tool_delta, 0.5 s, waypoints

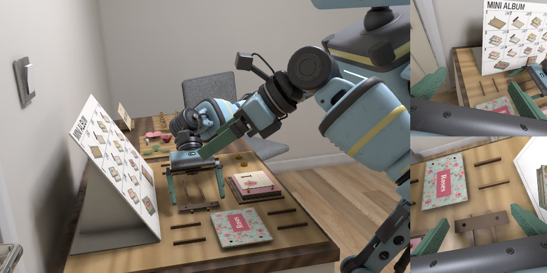R -48 439 932, 12 71 -69, -99 0 -16, 110. L 3 225 706, -79 58 22, 28 1 96, 110. Base. Camera 482, -2 29 96, 100 7 0

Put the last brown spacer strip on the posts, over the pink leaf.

R491500510499500501500 L500500500 B500500500
